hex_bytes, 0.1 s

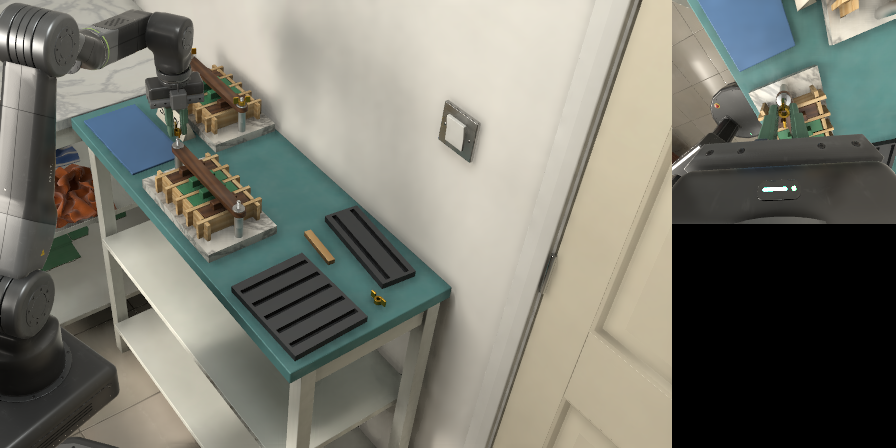R -257 1095 1506, 0 100 0, 94 0 35, 16. Base. Camera 1234, 5 66 75, 100 -7 0

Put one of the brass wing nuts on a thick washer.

801800836800800800ED4800800800
